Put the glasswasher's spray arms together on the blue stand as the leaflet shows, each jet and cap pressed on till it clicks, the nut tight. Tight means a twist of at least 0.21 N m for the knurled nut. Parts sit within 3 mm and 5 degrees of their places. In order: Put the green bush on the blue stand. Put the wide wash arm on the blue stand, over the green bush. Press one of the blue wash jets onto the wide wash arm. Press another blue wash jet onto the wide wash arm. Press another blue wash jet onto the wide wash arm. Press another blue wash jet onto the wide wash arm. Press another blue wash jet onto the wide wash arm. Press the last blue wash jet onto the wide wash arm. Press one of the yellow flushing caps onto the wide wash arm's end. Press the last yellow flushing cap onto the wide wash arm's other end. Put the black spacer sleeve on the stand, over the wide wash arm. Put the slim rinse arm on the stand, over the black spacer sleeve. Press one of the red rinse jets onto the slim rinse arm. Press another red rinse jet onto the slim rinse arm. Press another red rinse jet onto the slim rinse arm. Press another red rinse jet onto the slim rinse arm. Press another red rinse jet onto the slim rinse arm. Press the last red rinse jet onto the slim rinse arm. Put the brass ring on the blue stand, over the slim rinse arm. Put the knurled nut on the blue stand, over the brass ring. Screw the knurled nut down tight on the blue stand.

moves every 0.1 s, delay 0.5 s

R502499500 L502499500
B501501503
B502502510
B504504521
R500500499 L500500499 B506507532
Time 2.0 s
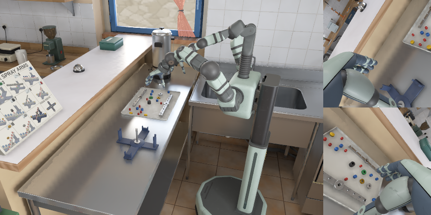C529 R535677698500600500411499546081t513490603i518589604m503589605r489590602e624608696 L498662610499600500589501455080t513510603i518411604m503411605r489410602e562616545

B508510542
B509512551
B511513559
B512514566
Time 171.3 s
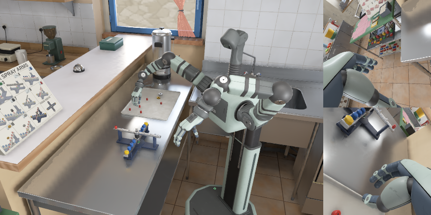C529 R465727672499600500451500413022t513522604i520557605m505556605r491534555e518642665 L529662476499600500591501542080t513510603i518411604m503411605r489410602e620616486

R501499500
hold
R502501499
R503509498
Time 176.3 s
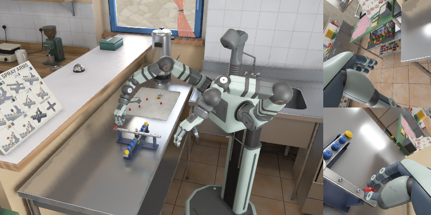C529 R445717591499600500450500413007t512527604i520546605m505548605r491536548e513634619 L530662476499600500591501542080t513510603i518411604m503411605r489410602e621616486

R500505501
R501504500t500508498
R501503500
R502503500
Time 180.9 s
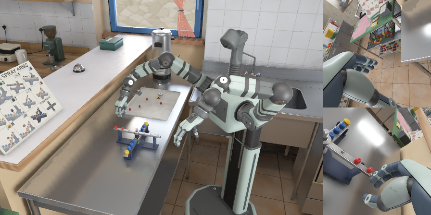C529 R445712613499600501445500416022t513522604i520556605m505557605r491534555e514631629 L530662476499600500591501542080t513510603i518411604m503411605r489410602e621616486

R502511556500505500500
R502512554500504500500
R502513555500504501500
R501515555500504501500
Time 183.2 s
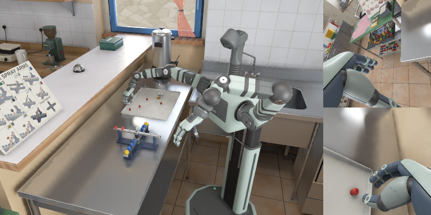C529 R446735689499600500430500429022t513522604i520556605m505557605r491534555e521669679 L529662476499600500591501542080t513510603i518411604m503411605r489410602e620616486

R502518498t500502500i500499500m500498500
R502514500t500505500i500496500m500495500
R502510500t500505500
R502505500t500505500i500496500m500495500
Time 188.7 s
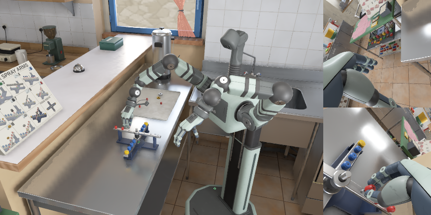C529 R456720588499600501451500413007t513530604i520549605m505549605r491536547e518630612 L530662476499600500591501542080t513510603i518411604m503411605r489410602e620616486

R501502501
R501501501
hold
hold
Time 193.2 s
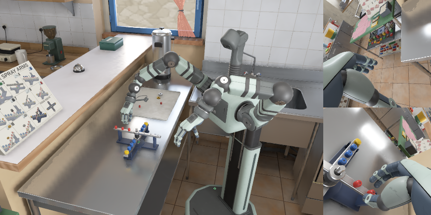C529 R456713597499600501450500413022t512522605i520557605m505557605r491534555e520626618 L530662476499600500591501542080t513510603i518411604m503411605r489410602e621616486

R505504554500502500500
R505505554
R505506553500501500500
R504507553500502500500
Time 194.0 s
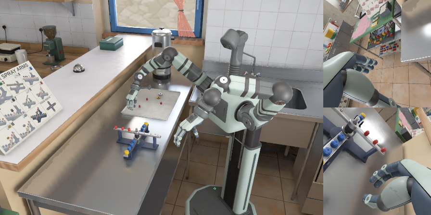C529 R459715641499600501447500415023t512522605i520557605m505557605r491534555e519628644 L530662476499600500591501542080t513510603i518411604m503411605r489410602e620617486

R505512552500502500500
R505513551500502500500
R504515549
R504516546
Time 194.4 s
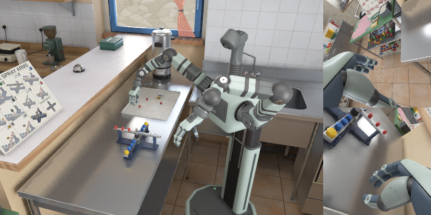C529 R461718661499600501445500416023t512522605i520557605m505557605r491534555e519633656 L529662476499600500591501542080t513510603i518411604m503411605r489410602e620617486

R504517540500501501500
R503517533500502501500
R503516522
R502514512
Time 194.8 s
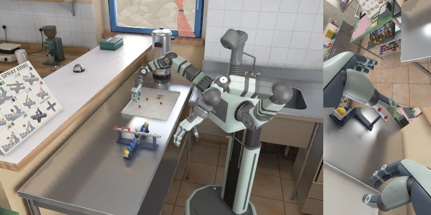C529 R462724683499600500443500418023t512522605i520557605m505557605r491534555e522645672 L529662476499600500591501542080t513510603i518411604m503411605r489410602e620617486

R502508504
hold
R501499499
hold
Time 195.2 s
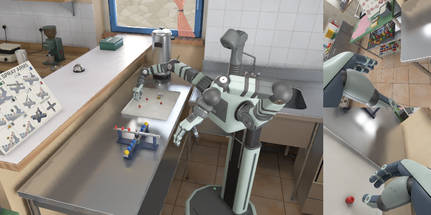C529 R464733699499600500442499419023t512522605i520557605m505557605r491534555e529665686 L529662476499600500591501542080t513510603i518411604m503411605r489410602e620617486

hold
hold
hold
R502498498
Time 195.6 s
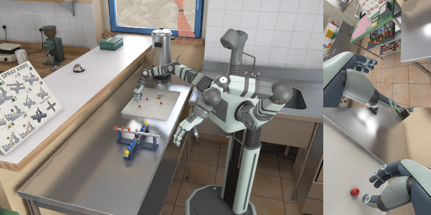C529 R464735701499600500442500419023t512522605i520557605m505557605r491534555e530667687 L529662476499600500591501542080t513510603i518411604m503411605r489410602e620617486

R502497497
hold
hold
R502499500
hold
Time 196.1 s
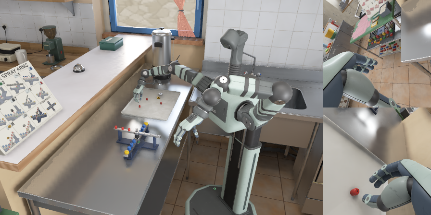C529 R464735701499600500442500419023t512522605i520557605m505557605r491534555e530667687 L529662476499600500591501542080t513510603i518411604m503411605r489410602e620617486

R503505500
R504515499501501499500
R505521499
R503520498
R502516499t500504500i500496500m500497500
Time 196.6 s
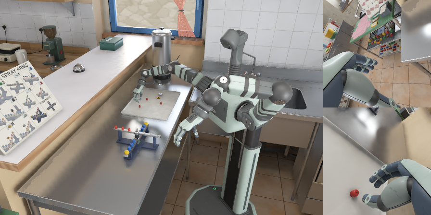C529 R464735700499600500442500419023t512522605i520557605m505557605r491534555e529666687 L529662476499600500591501542080t513510603i518411604m503411605r489410602e620617486

R502512500t500506500i500495500m500495500
R502507500i500495500m500495500
Rt500505500i500495500m500495500
R501499499t500505500i500495500m500495500
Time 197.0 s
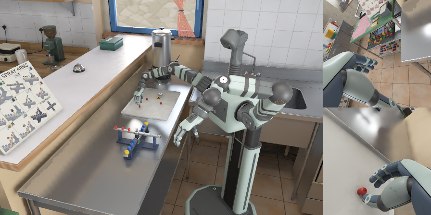C529 R465741700500600501441501419023t512522605i520557605m505557605r491534555e529668687 L529662476499600500591501542080t513510603i518411604m503411605r489410602e620617486

R501499499t500505500i500495500m500495500
Rt500501500i499497500m500499500
Rt501506498i499498499m500498499
Rt501510496i499496498m500497497r500500498
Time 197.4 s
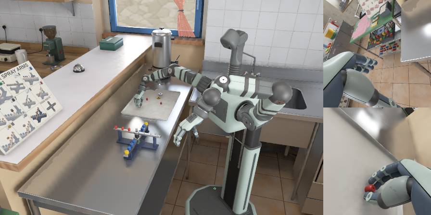C529 R465746700500600501441501419013t512527605i520552605m505552605r491534555e529671687 L529662476499600500591501542080t513510603i518411604m503411605r489410602e620617486

R502495498t502513495i499495497m500495497
R502486496r500500497
R502477488i498494498m499494498
R503471478500499500500t501511497r500500498
R505469468r500500498
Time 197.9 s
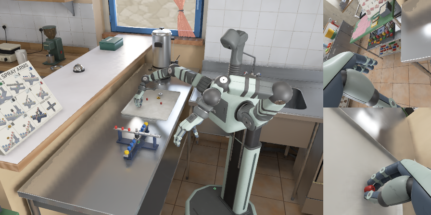C529 R465746700500600501441501419008t512528605i520549606m505549606r491534555e529671687 L529662476499600500591501542080t513510603i518411604m503411605r489410602e620617486

R507470459500499500500
R508473453500499500500i499493498r500500498
R509477450500498500500
R509481449t500511496r500501498
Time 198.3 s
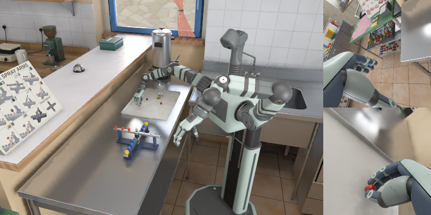C529 R465742698500600501441501419007t513530604i520549605m506549605r492534552e528666685 L529662476499600500591501542080t513510603i518411604m503411605r489410602e620617486

R509484448500498499500
R508485447
R508486446499498500500r500501499
R508488446499498500500
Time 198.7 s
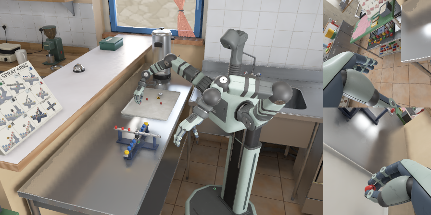C529 R466729682499600501442501418007t513530604i520549605m505549605r492534550e521646672 L529662476499600500591501542080t513510603i518411604m503411605r489410602e620617486

R508489446
R508490446500498500500
R508491446
R508492446500498500500
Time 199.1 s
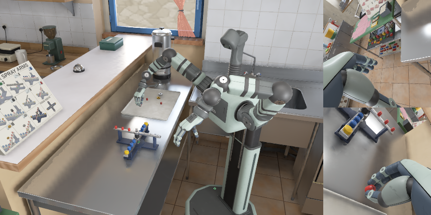C529 R469722660500600502444501417006t512530604i520549606m505549605r491535548e519632653 L529662476499600500591501542080t513510603i518411604m503411605r489410602e620616486

R508493446
R508494446500499500500
R508495446500498500500
R508496447
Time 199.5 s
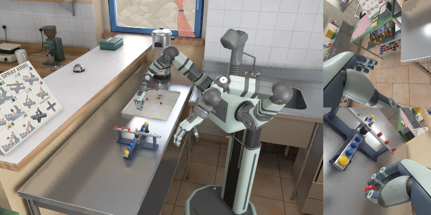C529 R472718637499600501446500416006t512530604i520549606m505549605r491536548e521624636 L529662476499600500591501542080t513510603i518411604m503411605r489410602e620616486

R508498448499499500500
R507499451499499500500
R506501458
R505503466500499500500
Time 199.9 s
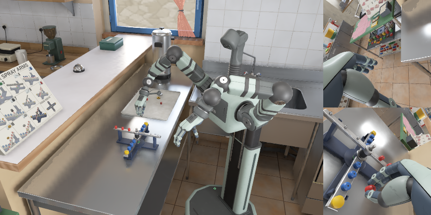C529 R474715614499600501448501415006t512530604i520549606m505549605r491536548e525620620 L530662476499600500591501542080t513510603i518411604m503411605r489410602e620616486

R504506476500499500500
R502506486
hold
hold
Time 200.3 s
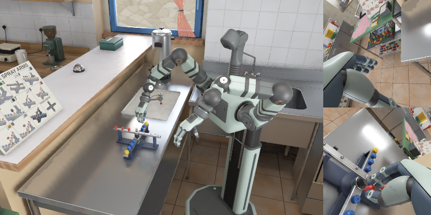C529 R477714592499600501449500414006t512530604i520549606m505549605r491536548e531619606 L530662476499600500591501542080t513510603i518411604m503411605r489410602e620616486

hold
hold
hold
hold
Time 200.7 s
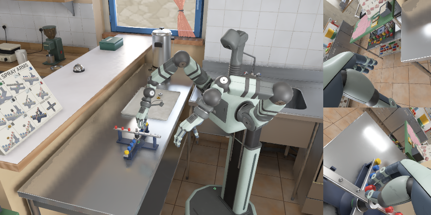C529 R478717580500600501450500413006t512530604i520549606m505549605r491536548e533621599 L530662475499600500591501542080t513510603i518411604m503411605r489410602e620616486

R500500502
R500500503
hold
hold
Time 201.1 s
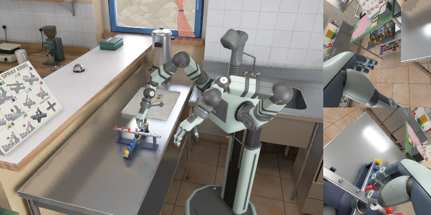C529 R478717580500600501450500413006t512530604i520549606m505549605r491536548e533621599 L530662476499600500591501542080t513510603i518411604m503411605r489410602e620616486

Rt499510497r500501499
R501500501
R503503500
R506506500
R506508500e496506494
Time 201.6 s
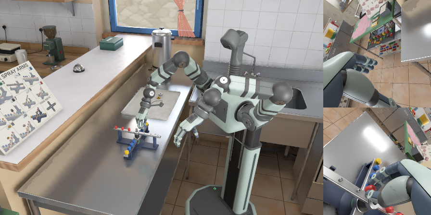C529 R478717581500600500450500413006t512530604i520549606m505549605r491536548e533621600 L530662476499600500591501542080t513510603i518411604m503411605r489410602e620616486

R503509501t501511496
R501508501
R500506501499500500500
R500504501
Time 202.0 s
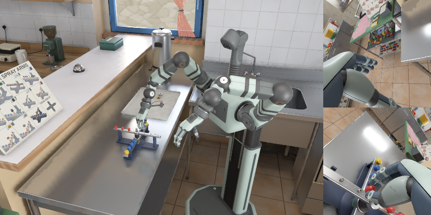C529 R478718580499600500450500413007t511529604i520548605m505549605r491537547e532621599 L530662476499600500591501542080t513510603i518411604m503411605r489410602e620616486

R501503501
R501503501
R501503501
hold
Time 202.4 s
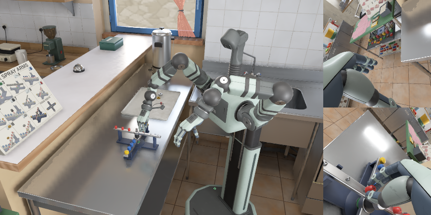C529 R479722580500600500450500413006t511529604i520548605m505549605r491537547e531623598 L530662475499600500591501542080t513510603i518411604m503411605r489410602e620616486

hold
Rt502511497
hold
Rt502509497i499495498m500496498
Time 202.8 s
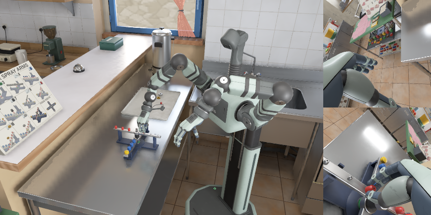C529 R479723580500600500450500413006t511530604i520548605m505549605r491537547e530624598 L530662476499600500591501542080t513510603i518411604m503411605r489410602e620616486

Rt500503499i500498499m500498499
Rt499500500i500501500m500501500
Rt499499500
Ri500501500m500501500
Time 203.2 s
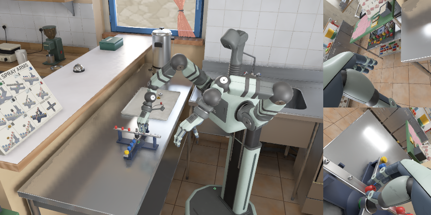C529 R479723580499600500450500413006t511529604i520548605m505549605r491537547e530624598 L530662476499600500591501542080t513510603i518411604m503411605r489410602e620616486

Rt500499500i500501500m500501500
Rt500498500i500503500m500503500
Rt501494500i500508500m500507500r500499502
Rt501495500r500499504
